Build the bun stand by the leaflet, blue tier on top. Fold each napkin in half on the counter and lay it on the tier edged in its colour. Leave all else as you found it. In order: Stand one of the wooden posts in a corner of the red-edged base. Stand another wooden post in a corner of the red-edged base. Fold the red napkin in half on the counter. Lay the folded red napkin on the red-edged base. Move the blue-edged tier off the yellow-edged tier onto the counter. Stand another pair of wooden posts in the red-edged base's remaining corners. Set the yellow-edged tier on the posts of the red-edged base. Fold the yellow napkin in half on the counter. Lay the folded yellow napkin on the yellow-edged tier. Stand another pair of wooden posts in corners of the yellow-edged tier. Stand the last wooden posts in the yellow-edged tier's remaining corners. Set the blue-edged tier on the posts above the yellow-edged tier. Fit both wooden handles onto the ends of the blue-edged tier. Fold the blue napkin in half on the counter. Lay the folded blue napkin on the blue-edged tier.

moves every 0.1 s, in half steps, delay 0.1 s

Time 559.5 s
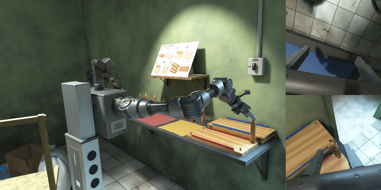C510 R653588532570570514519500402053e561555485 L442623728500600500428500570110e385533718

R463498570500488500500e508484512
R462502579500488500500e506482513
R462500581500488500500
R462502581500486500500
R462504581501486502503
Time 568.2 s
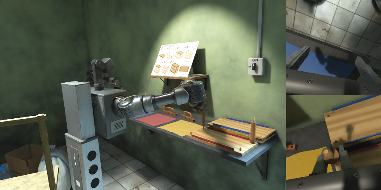C510 R611600601559571539554501416025e572544514 L442623728500600500428500570110e385533718

R499510498
R500514500
R500514500
R500516500
R500514500
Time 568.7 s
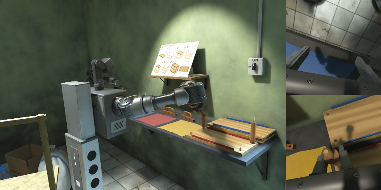C510 R611604601559571538554501416025e572546514 L442623728500600500428500570110e385533718

R500514500
R499514498e501500502
R499514498
R498510501
R498512501
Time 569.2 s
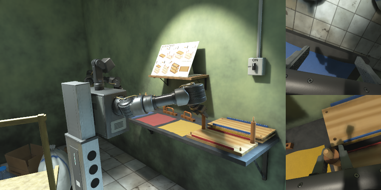C510 R611606601560570539554501416025e572546514 L442623728500600500428500570110e385533718

R500514500
R500516500
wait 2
R500514500
R500512500499500502500
R500506500
R500502500
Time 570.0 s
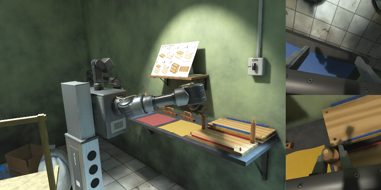C510 R611606601560570538554500416025e572546514 L442623728500600500428500570110e385533718

R500498500
R500496500 L500500500
R500494500
hold
hold
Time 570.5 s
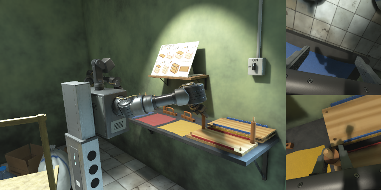C510 R611606601559571538554500416025e572546514 L442623728500600500428500570110e385533718

hold
R500504500
R500508500
R500508500
hold
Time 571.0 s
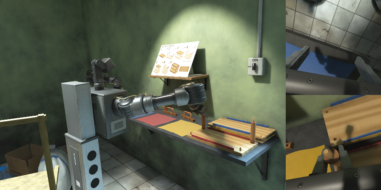C510 R611606601560571538554500416025e572546514 L442623728500600500428500570110e385533718

hold
R499504498500500500525
hold
hold
R500502500
hold
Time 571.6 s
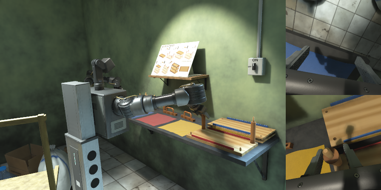C510 R611607601560571538554500416050e572547514 L442623728500600500428500570110e385533718

hold
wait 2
R497496497 L504498499502508499497
R493492496 L508496498502516499495
R488486493 L513494496504526499500
R485480490 L517494495505534496497
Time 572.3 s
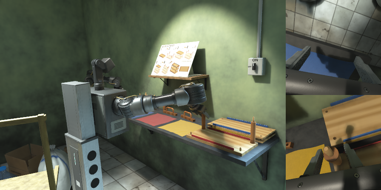C510 R609605600560571538554500416050e572546513 L444623727501600502438499579102e386533718

R482478488 L519492495507538496500
R482478488 L519492495507540496500
R482478488 L521492494506540498500
R482478488 L521492494506538498496
R482480488 L521492494506538498500
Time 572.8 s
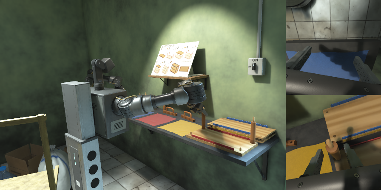C510 R605600597560570539554500416050e571544511 L449621726504600506465496594098e389531717

R482480488 L521492494507538496497e505486495
R482480488 L519492495507538496500
R483480490 L519492495506538498496
R477486498498500501500e495476505 L521494492506538498500
R472494510499500502500e497470519 L522496490508538500497
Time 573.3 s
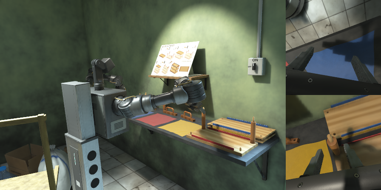C510 R601595595560571538554500416050e569540510 L454619724509599509498491600091e391529716

R465504522497498503500e501468535 L522498488508538500500e515502500
R461510532497498505497e501466549 L521498486509538502497
R458516536497498505500e501466558 L523500485509538502500
R456516537497498505500 L522500483511538501496
R456516537497498505500e499468563 L522500483511538501500
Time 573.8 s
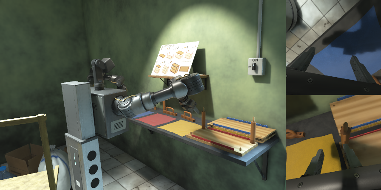C510 R591598603557573537555500417047e570532521 L460619721512598514531483593081e395528716

R456514537e493462566 L522500482511538503496
R456514537497498503500e491464567 L522500483511538503500
R456514537497498505500 L522500483509538502497
R456516537497498505500 L522498483509536502500
R456516537497498505497 L522498483509536502496
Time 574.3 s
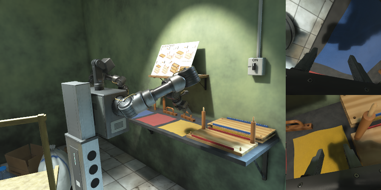C510 R580602612554576537556500417047e568525538 L466619717515597518560476576074e400526714

R458516534497498505500 L522500483511538501500
R458514534497500505500 L524500483511538501497
R456514537497498505500 L524500481511538501500
R456514537497498505496 L522498483509538502496e522490490
R456516537497498505500e479486566 L522500483509538504500e519490493
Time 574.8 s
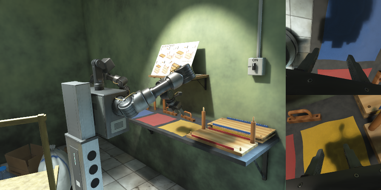C510 R569606621550579535557500418043e566523554 L471619712520596521582472549063e405525713

R456514537497498503500e473478568 L524498483511538503497e519494493
R456514537497498503500e472484564 L522500482511538501500e515498496
R456514537497498505500e475492559 L522500482511538501497
R457516533 L520502482511536503500
R458518528499500502497 L520504482511536503497
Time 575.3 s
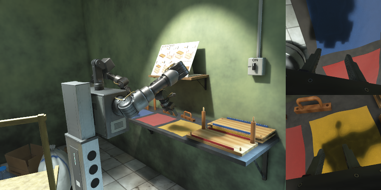C510 R558609630547582534558500419043e559520570 L477619708525594523594471517057e410524712

R455522525499498502497 L517508481514536505500
R454524523 L514512482516534504500
R454524521 L513514480518534503500
R456524520499500502500e463498556 L513514478518536503495
R456524520e460496552 L513514478516536506500
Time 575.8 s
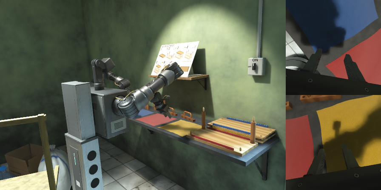C510 R546616636545583533559500419040e552521584 L481622703530592527595474483049e416525710

R456522520 L511512480516534506497
R453524519499498502500 L513512480516534504500
R456522520 L513512480518534503500
R456524520 L513514480518534503500e530502490
R454524521498500501500 L513514478516536504495
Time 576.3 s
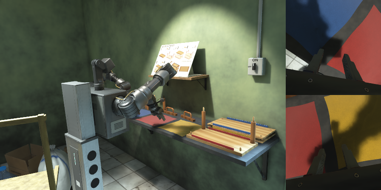C510 R535622642544584533559500419040e544523597 L484625698534589531586483452046e423526708

R454524521499500502500e453504546 L513514478516536506500
R454522521e445494542 L513514480518534505497
R455522519e449500541 L513512480518534503500
R455522519499498502500e459514538 L513512478516534504500
R465522516e471514529 L512512482514528505500
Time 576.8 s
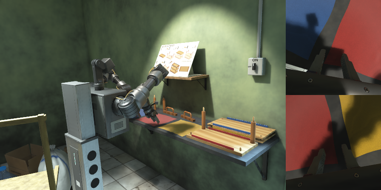C510 R523628647543584532559500420040e532525608 L488628692540586532567496426038e430528706

R475518513e479516522 L509512487509520504500
R485516506 L504512493504512501500
R494512502 L501512498e499524511
R500512500 L500512500e497530513
R500512500 L500510500e499528511
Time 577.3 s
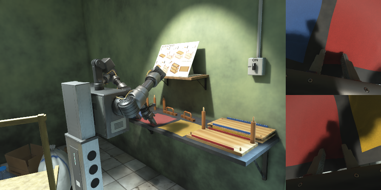C510 R520632648542585532560500420040e529528612 L489631691543585531560500420038e432533707

R499510498 L500510500
R499506498500500500497 L500506500
R502508499500500500496
R502508499498500501508
R500508500499500502490
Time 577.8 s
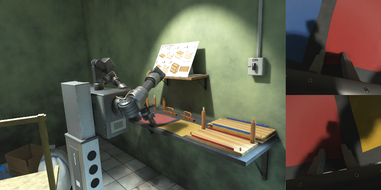C510 R520632648543584532560500420038e528529612 L489632691543584532560500420038e431535708

hold
hold
R500508500500500500507
hold
hold
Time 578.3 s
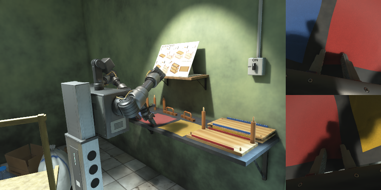C510 R520632649543584532560500420037e528529613 L489632691543584532560500420038e431535708

R501508498499500502500
hold
hold
R502508499498500501496 L502506499500500500494
R501508502499500502490 L503506497501500502490
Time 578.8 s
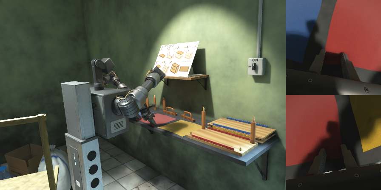C510 R520632649543584532560500420037e528529612 L489632691543584532560500420038e432535708

R499508502 L505506495
R497506505499500502490 L507506494498500501490
R497506505 L503506497498500501493
R496506507500500500493 L503506497498500501490
R496506507 L503506495
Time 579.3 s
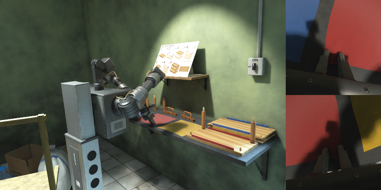C510 R519632649543585532560500420018e528529613 L490632689543584532559500420019e433534707

R497506505501500502494 L503506495500500500493
R498506507 L505506495
R498506507498500501494 L503506495499500502494
R496506507500500500494 L504506493499500502494
R496506507 L505506495
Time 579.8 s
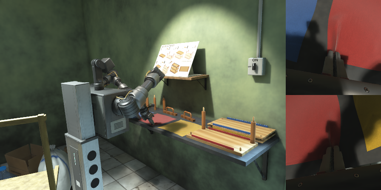C510 R518632651543584532560500420004e527529613 L491632688543584532559500420003e435534706

hold
R497506505499500502495 L503506497498500501495
hold
hold
R502500506 L504498499
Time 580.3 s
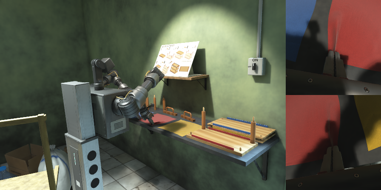C510 R518632651543585531559500420002e527529614 L491632688543584532560501420002e436534705

R504492507 L507490502
R511480509 L510480508
R512468507 L512470507
R512464507 L512464507
R513464509 L513464509
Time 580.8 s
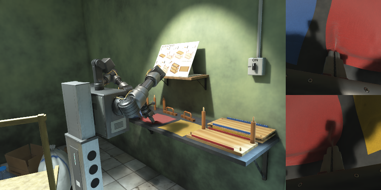C510 R520627653542585532560500420002e529526610 L494627689543585532559500420002e433530705

R516468512 L516466512
R519468516 L519468516
R523468516 L523468516
R526468520e509478479 L526468520
R529470521 L531470521
